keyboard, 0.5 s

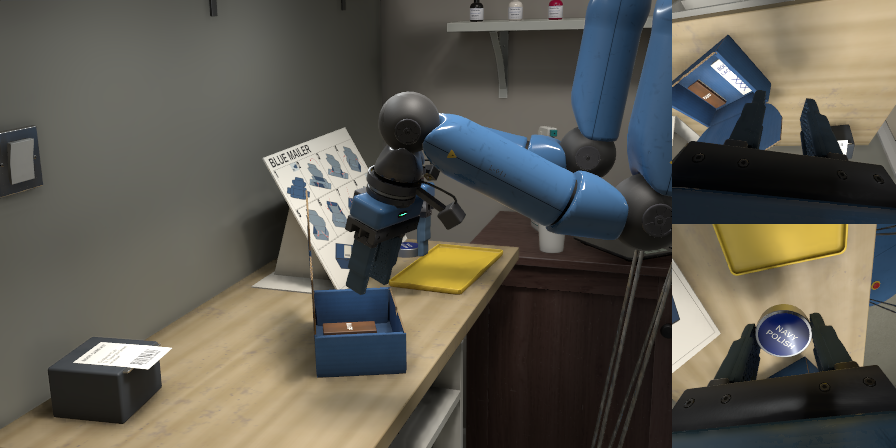R 117 441 1546, -2 100 -6, 89 -1 -45, 56. L 33 354 1099, -23 95 20, -65 0 -76, 40. Base. Camera 541, -1 25 97, 100 3 0

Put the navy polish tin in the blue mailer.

R> a74 r4 s108 k1 q14 x2
